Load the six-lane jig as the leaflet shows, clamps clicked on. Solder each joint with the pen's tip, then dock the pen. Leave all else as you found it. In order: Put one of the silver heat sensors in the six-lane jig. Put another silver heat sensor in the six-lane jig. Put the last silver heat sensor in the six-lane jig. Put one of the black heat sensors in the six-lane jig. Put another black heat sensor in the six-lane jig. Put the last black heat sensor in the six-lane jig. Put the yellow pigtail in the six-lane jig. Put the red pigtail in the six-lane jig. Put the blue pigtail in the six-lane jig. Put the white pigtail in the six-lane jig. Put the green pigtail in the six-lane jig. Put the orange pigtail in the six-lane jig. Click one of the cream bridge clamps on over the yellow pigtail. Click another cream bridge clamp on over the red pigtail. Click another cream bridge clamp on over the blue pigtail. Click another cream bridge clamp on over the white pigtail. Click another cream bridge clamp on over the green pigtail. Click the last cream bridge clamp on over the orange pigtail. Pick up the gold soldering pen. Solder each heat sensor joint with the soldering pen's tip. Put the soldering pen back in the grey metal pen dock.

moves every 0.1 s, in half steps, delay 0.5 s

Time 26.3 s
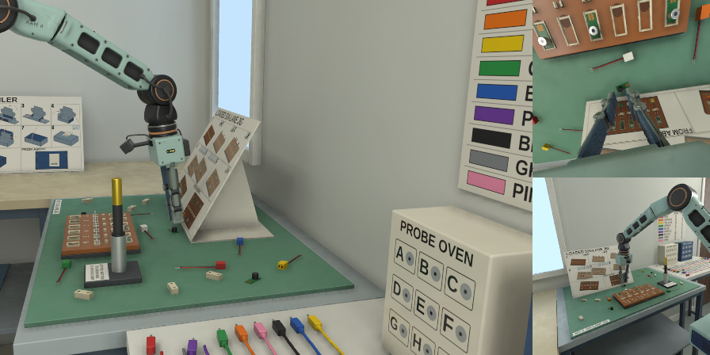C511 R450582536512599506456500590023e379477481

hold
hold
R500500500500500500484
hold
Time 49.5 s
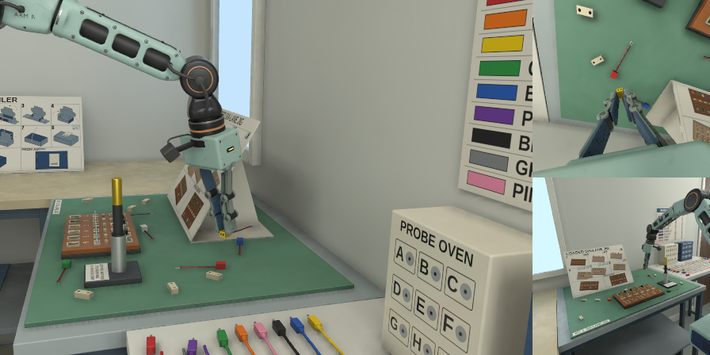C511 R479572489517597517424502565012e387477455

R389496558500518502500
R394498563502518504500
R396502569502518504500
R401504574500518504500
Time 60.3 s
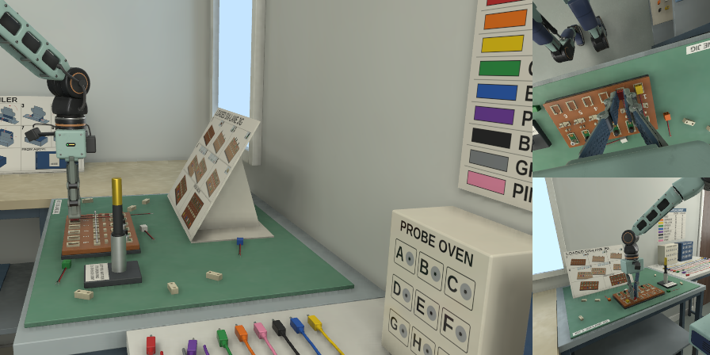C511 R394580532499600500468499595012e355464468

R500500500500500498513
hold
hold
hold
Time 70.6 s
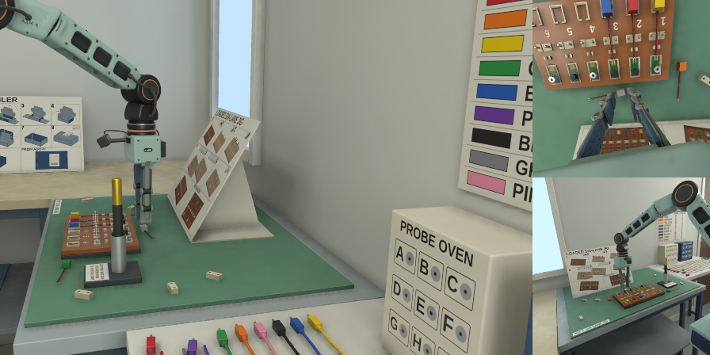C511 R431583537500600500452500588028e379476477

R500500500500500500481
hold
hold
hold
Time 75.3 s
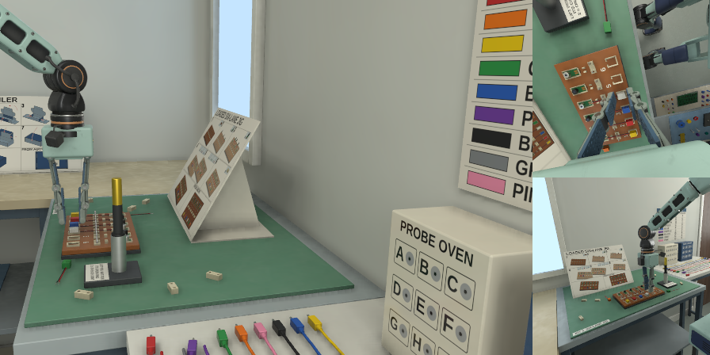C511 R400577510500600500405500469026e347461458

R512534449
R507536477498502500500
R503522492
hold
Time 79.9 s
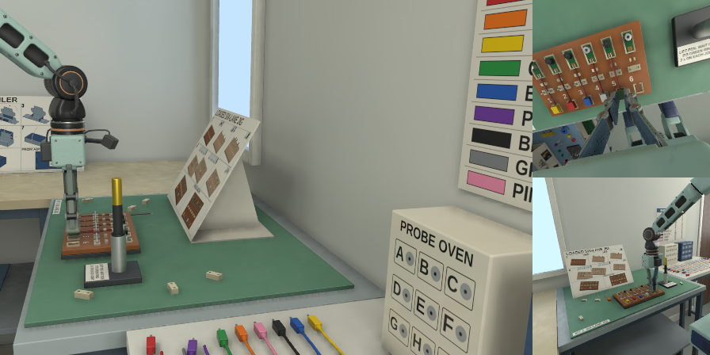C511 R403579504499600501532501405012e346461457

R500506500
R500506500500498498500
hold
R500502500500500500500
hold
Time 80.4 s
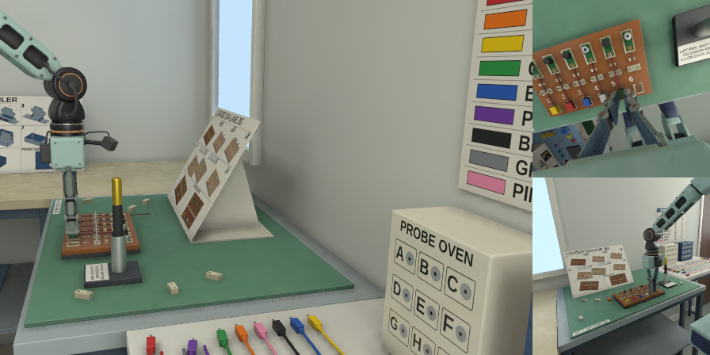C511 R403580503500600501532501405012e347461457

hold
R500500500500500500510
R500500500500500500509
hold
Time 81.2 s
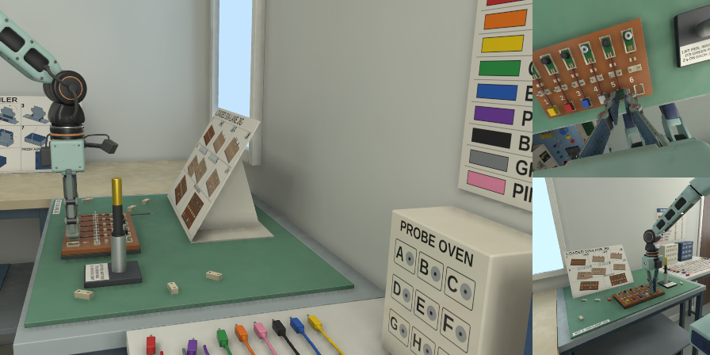C511 R403581503500600501532501405013e347461457

R512470594e557510514
R515490620500496502500e589522528
R518498631
R514500630500498500500
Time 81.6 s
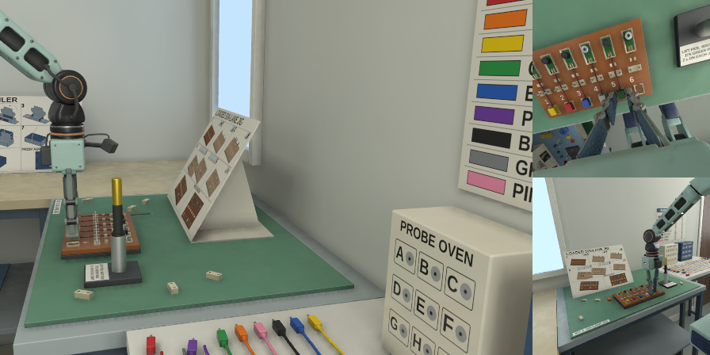C511 R403581503500600501532501405022e347461457

R514502628500496498500
R515506622
R514514612502498500500
R510528588502498500500
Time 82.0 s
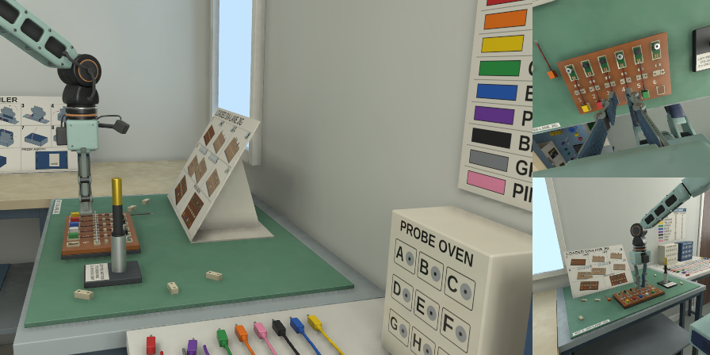C511 R405573519500600500534501406022e357463461

R506540551
R504534523
R501516506
hold
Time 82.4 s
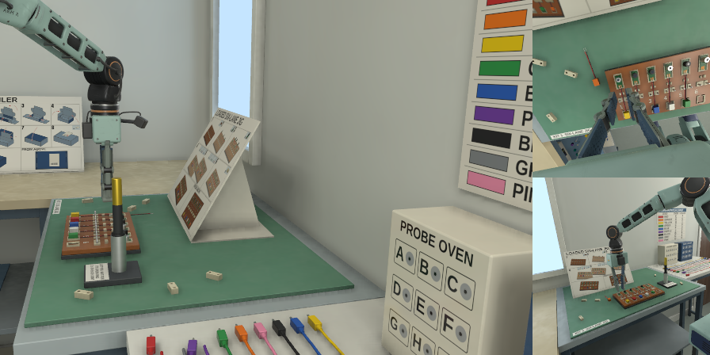C511 R408574550499600499536499407022e375473476

hold
hold
R502512500
R502522500
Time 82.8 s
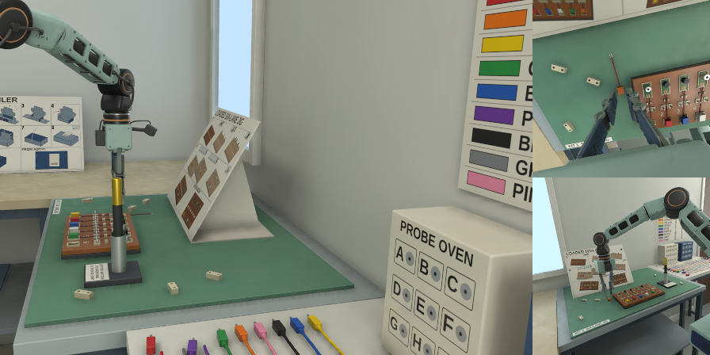C511 R409580564499600499537500407022e381481486

R500528500
R500524500
R500514500
hold
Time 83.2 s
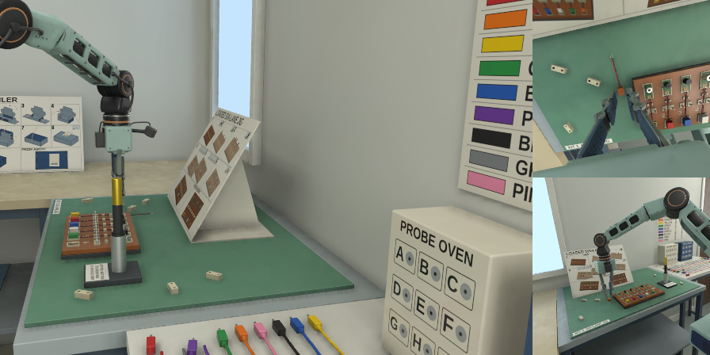C511 R409581564499600500537500407022e381481486

hold
R500500500
R500500500500500500485
hold
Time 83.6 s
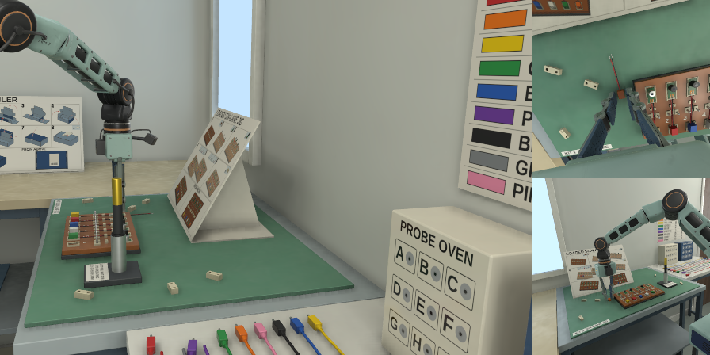C511 R410586564499600500537500407022e383483487

hold
hold
hold
hold
R500496500
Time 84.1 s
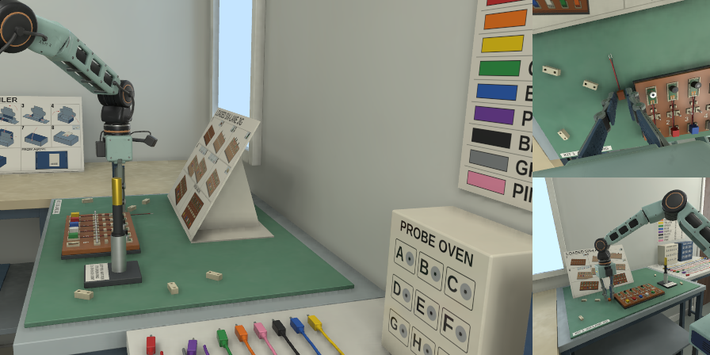C511 R410586564499600500537500407019e383483487

R500470496
R500442484
R498438445
R494454407500502500500
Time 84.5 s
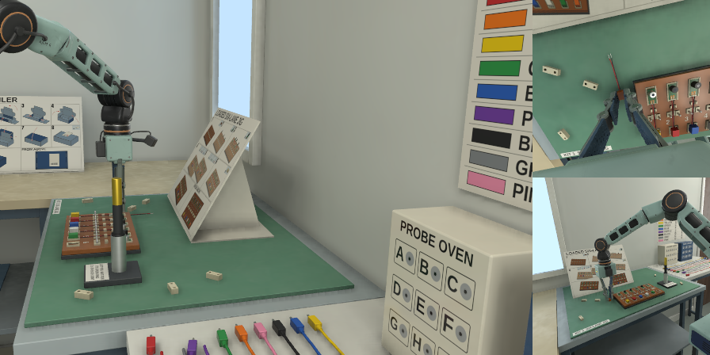C511 R410586564499600500537500407013e383483487

R493474384
R493490377498502502500
R494500375498504502500
R492500374
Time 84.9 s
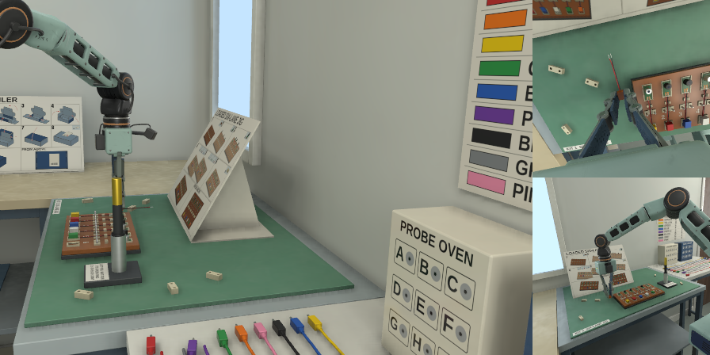C511 R410580562500600500537500407012e381480485

R492500374498502502500
R493500377498502502500
R495504385
R493508399498502502500
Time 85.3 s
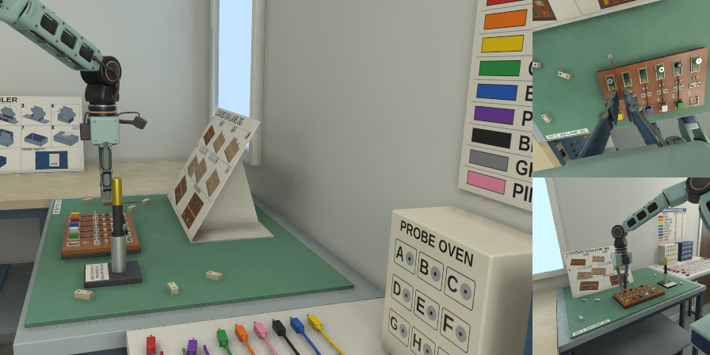C511 R409573539500600501536501407012e369468468

R496518427
R497524455
R498524480
R499518494
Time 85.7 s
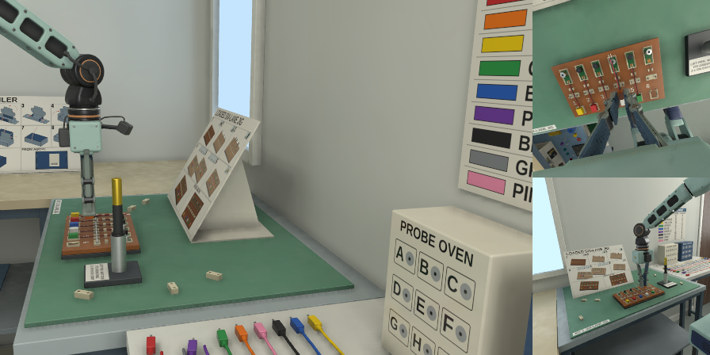C511 R408573511500600501534501406012e352462457

R500510500
hold
hold
hold
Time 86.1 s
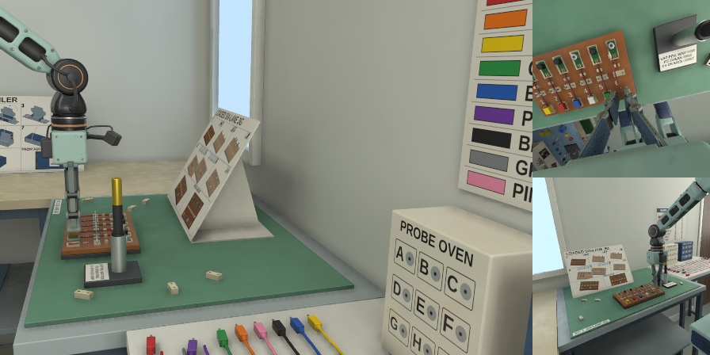C511 R407577495499600501533501406012e344460455

R500500500500502498500
R500504500
R500506500
R500506500
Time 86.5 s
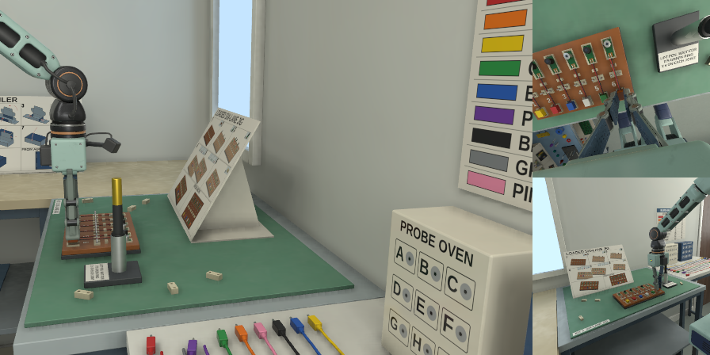C511 R407579494499600501533501406012e345461455

R500506500
R500506500
R500504500
R500504500
hold
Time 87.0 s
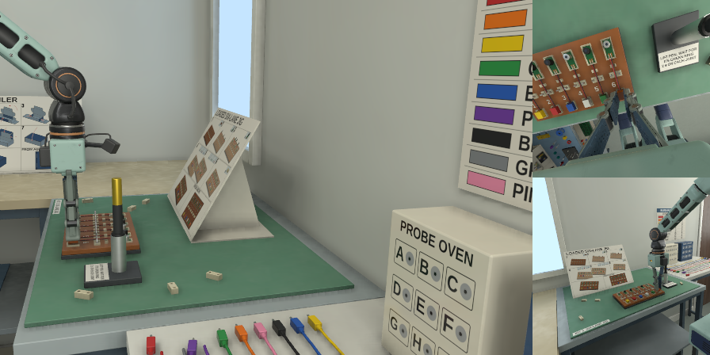C511 R407580494500600501532501405012e345461455

hold
R500500500500500500511
hold
hold
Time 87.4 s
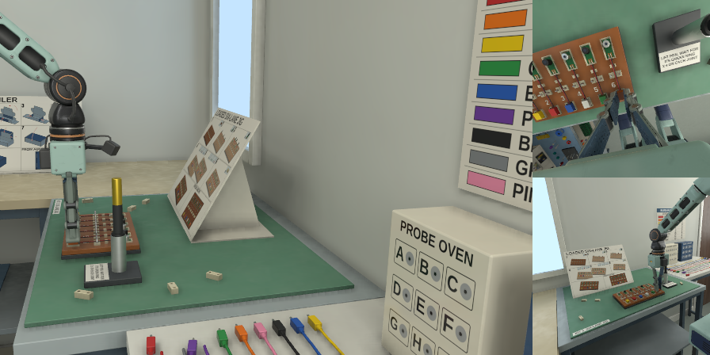C511 R407581494500600501532501405012e346461455

hold
R500496502500502500500
R502474516500516500500
R504454535500534500500
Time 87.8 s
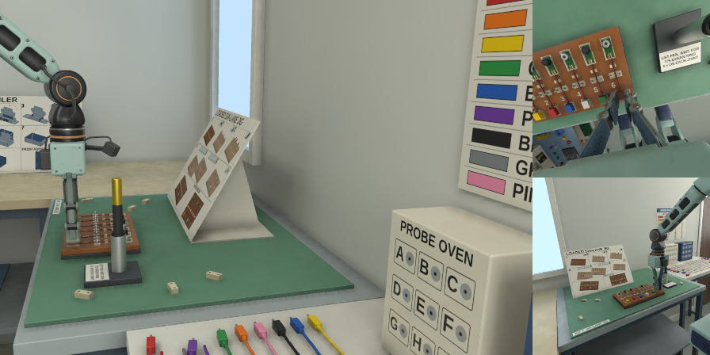C511 R407581494500600501532501405015e346461455

R506462569500556500500
R509482602500574502500
R511496620500582502500
R511500624500586500500
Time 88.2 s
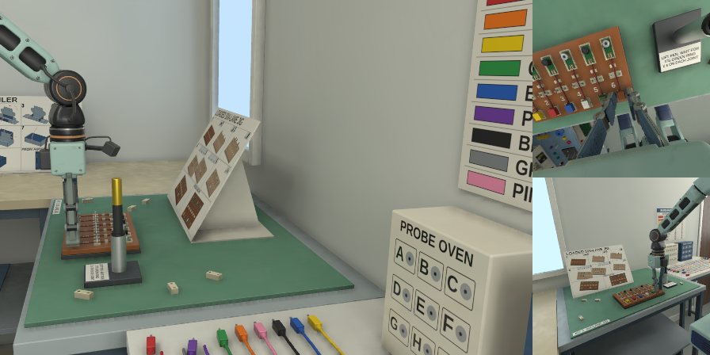C511 R407581494500600501531501405024e346461455

R511502624502588500500
R512502626502590500500
R511502622502588498500
R511502622502588498500
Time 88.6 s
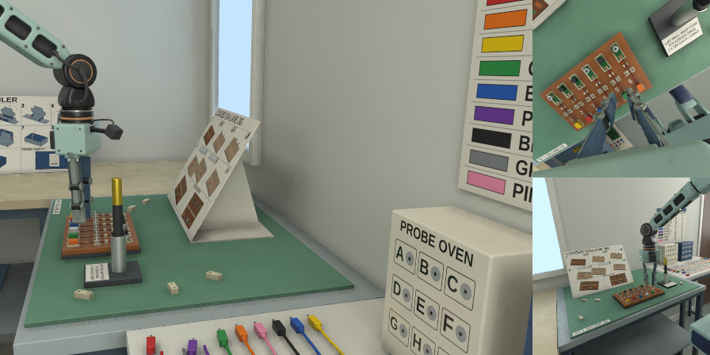C511 R408574505500600500500500400024e351461457

R511502624502588498500
R513502622502586500500
R509508616502582500500
R509520604502576498500
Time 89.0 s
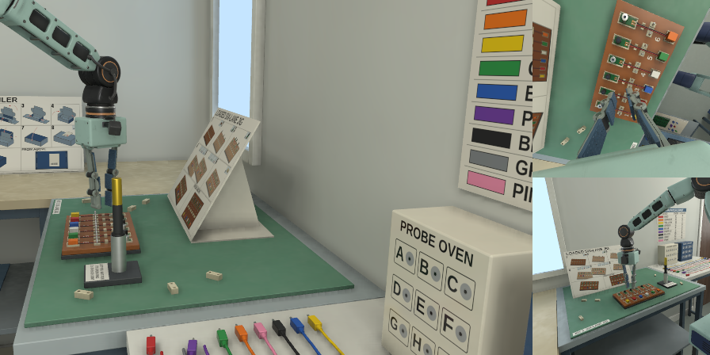C511 R410574536499600499432499426024e368468469

R506532571502552498500
R504538537502526498500
R505526513502510498500
R502510502
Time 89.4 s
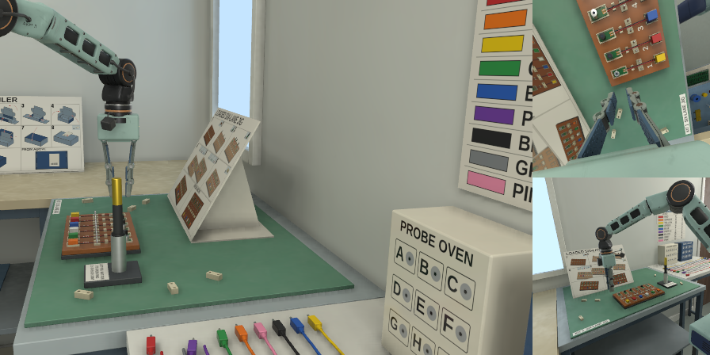C511 R412574560499600499403499475024e376479488

hold
hold
R500510500
R500520500
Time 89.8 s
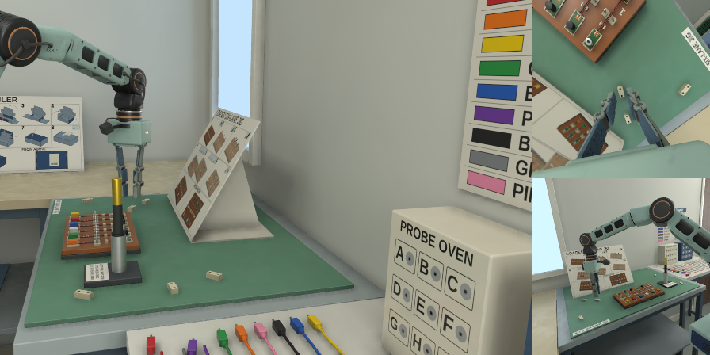C511 R413580580499600499403499523024e378490502

R500526498
R500522498
R502514500
hold
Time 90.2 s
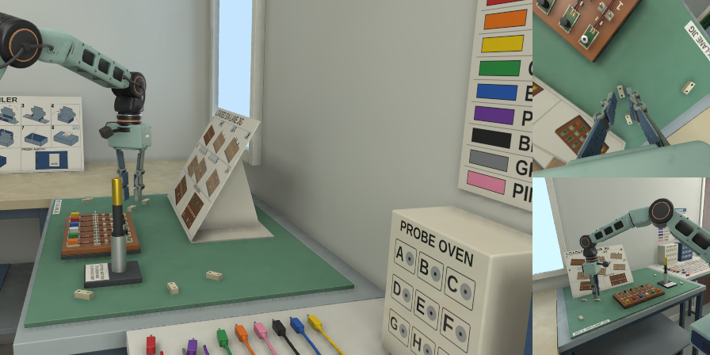C511 R413581580499600500403500525024e378490503

hold
hold
R498500500502500500476
hold
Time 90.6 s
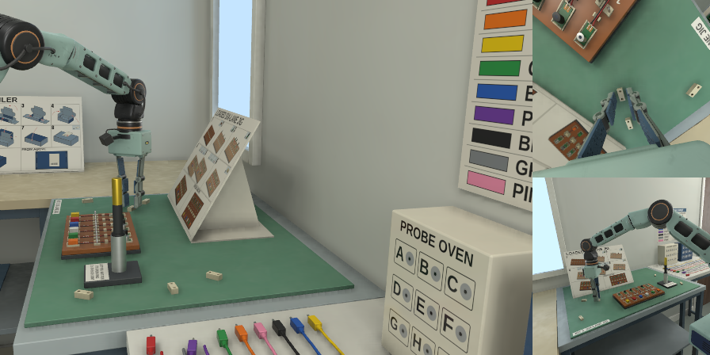C511 R413586580500600500403500525024e379491503

hold
hold
hold
hold
R500484498500498500500
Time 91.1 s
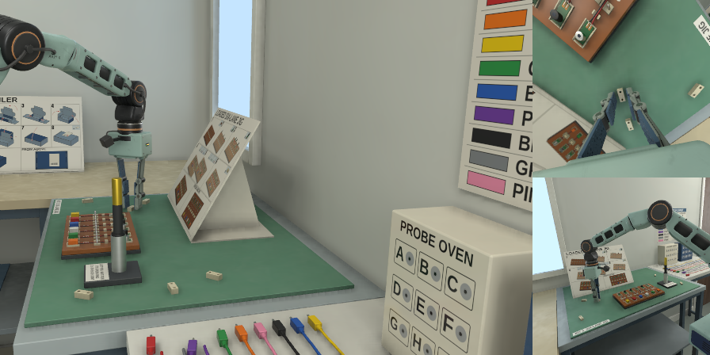C511 R413587580499600500403499525023e379491503

R500456496500492500500
R491438475500480500500
R477438439498464500500
R467454412498454500500
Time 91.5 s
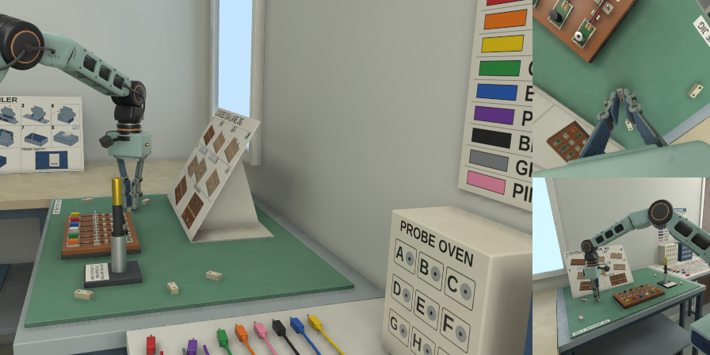C511 R413587580499600501403499525011e379491503

R463476397498452500500
R461494397498456502500
R464502407498460502500
R472510428498470502500
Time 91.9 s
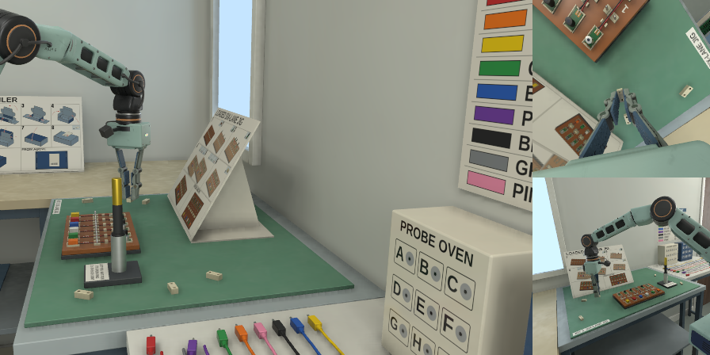C511 R413581579500600501402499520011e377487499

R483520452498482502500
R491524475
R497522492
R500512500498500500500
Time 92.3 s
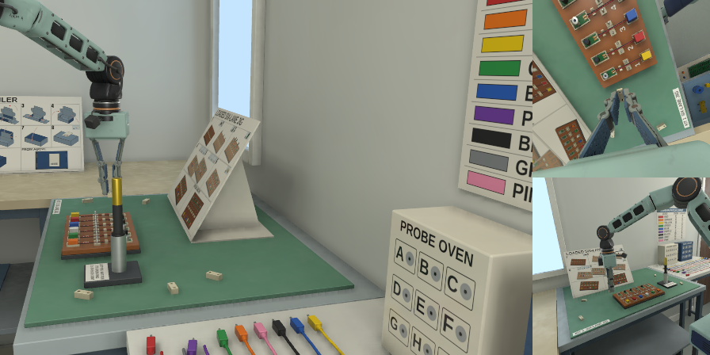C511 R405573556500600501402501483011e369472481

hold
R500502500
hold
R500500500
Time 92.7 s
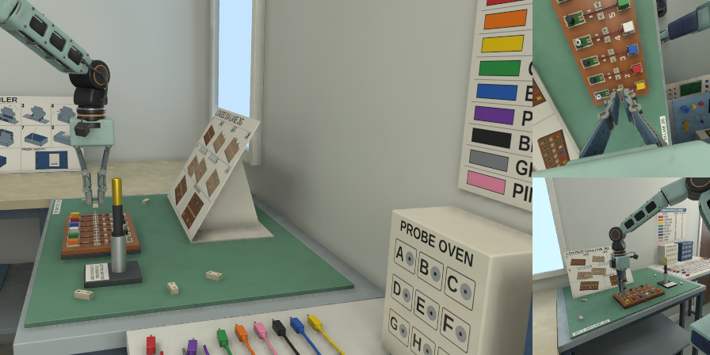C511 R401576545500600501405500468011e365468474

R500500500
R500504500
R500506500
R500508500
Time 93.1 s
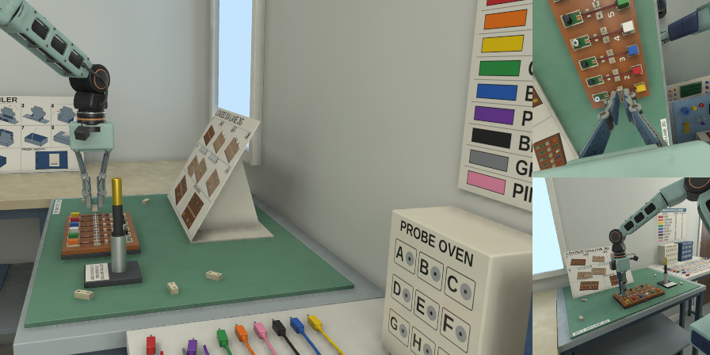C511 R401578545500600500405500468011e365469475

R500508500
R500508500
R500506500
hold
hold
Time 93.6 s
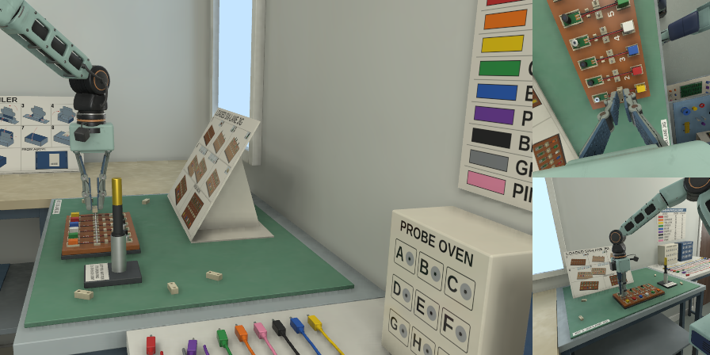C511 R401579545500600500405500468011e366469475

R500510500
R500518500
R500518500
R500518500
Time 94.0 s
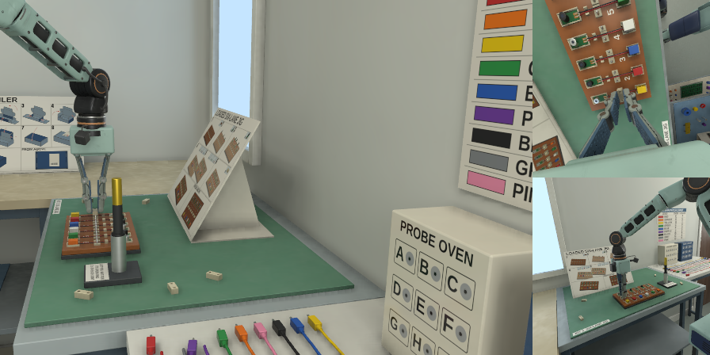C511 R401580545500600500405500468011e366469476

R500512500
R500504500
hold
hold
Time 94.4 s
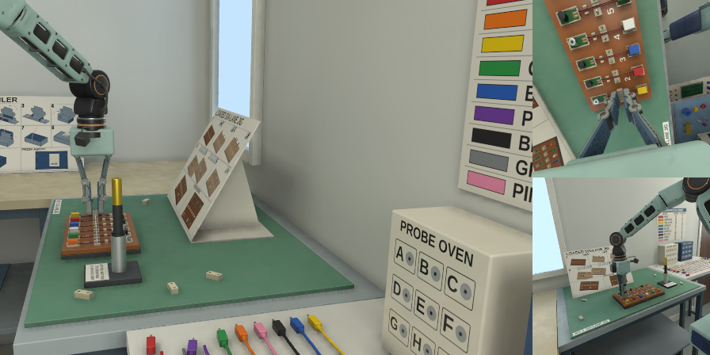C511 R401581545500600500405500467011e367469476

R500500500
hold
hold
hold
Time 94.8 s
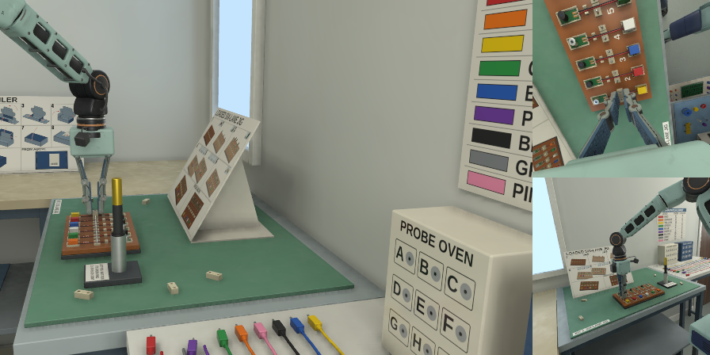C511 R401581545500600500405500467011e366469476

R500500500500500500512
hold
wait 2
R500498502
R503480510502504500500
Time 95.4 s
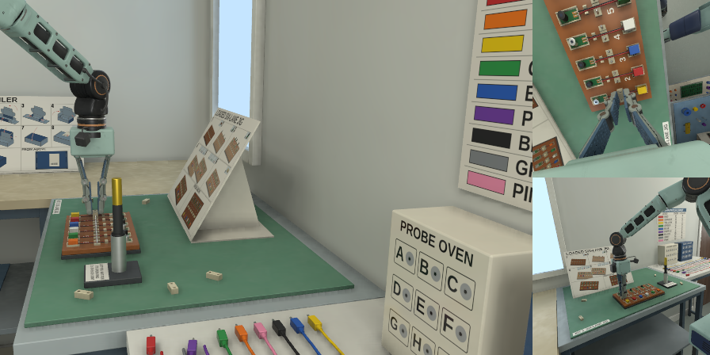C511 R401581545499600500405499467011e367469476

R507460525502510500500
R520462559502518498500
R532480596504526500500
R540494615504530500500
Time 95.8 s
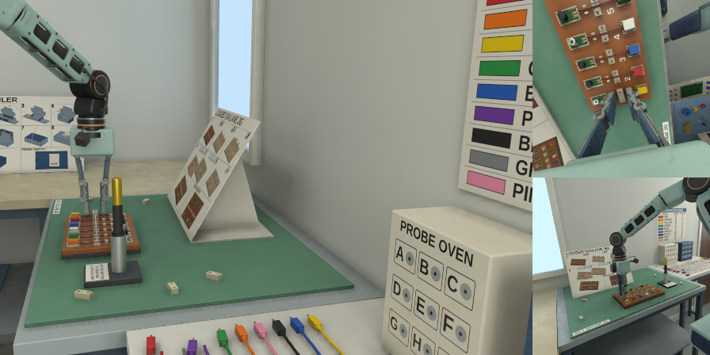C511 R401581545500600500405500467023e367469476

R541500617504532500500
R537502617506532501500
R539504617506530499500
R536510609506528499500
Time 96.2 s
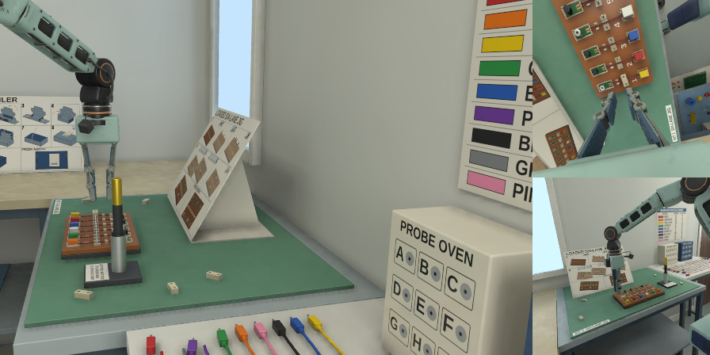C511 R404574554500600502403501477023e367470478

R531520598506526499500
R523532569504518498500
R512542536502510498500
R506530515
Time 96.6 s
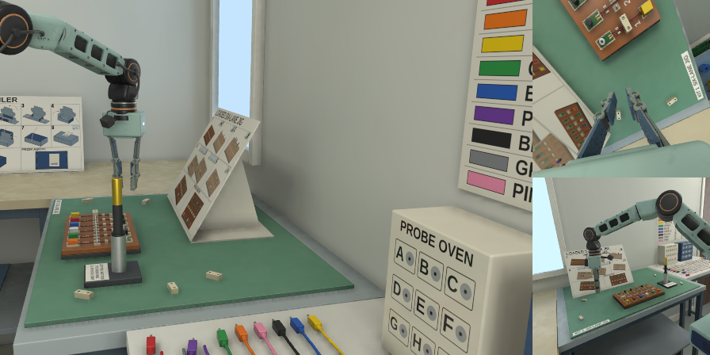C511 R412573580499600504400499501023e377484496

hold
hold
R500498500502500500500
R502500500
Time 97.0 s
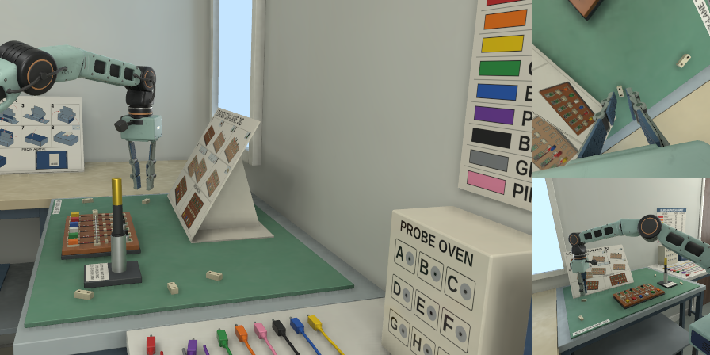C511 R417579598500600506401499517023e380503513

R502510500
R500520500
R500524500
R502524498
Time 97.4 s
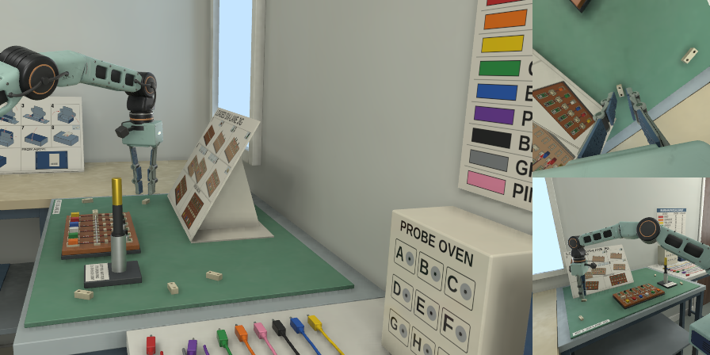C511 R418581599501600507402500518023e380505515

R502516500
R500506500
hold
hold
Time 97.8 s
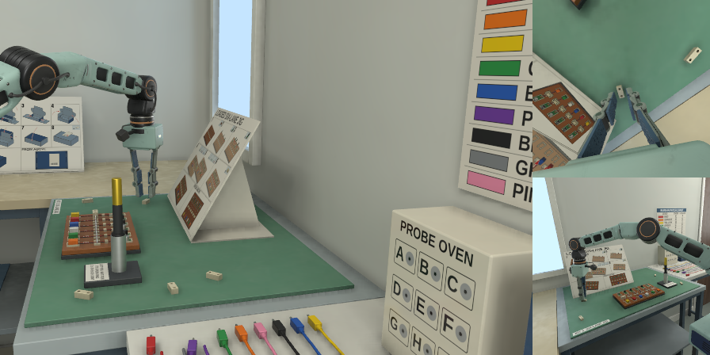C511 R418584599501600507402499518023e381505515

R500500500500500500476
hold
hold
hold
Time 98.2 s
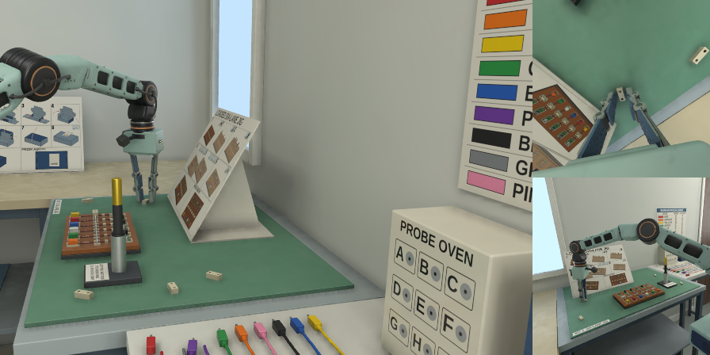C511 R418587599501600507402499518023e381506515

hold
hold
R500498500
R500476498500496500500
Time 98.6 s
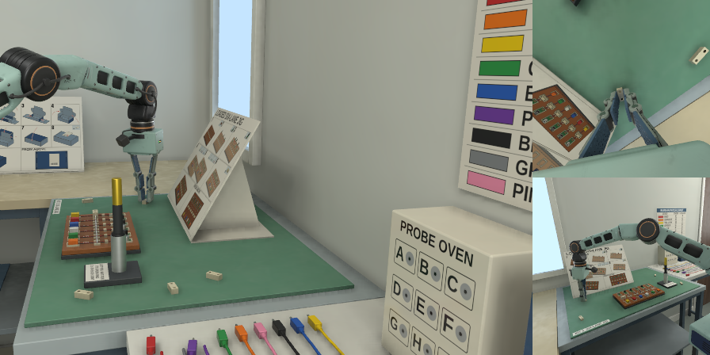C511 R418587599501600507402499518011e381506515

R499448492500492500500
R490436461500486500500
R482444422500480500500
R475464397500476502500
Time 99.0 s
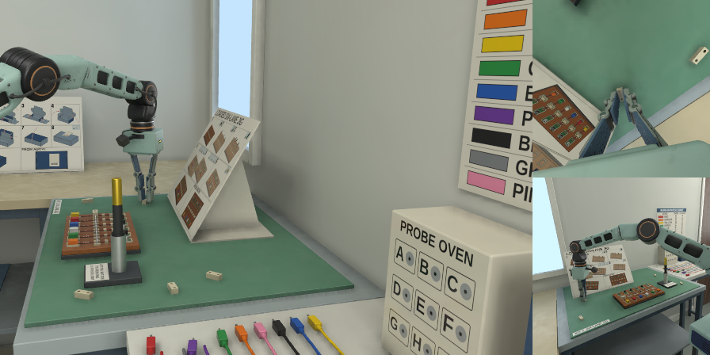C511 R418587599501600507402499518011e381506515

R472484386498474502500
R472496384498474502500
R471496382498474502500
R471496384498474502500
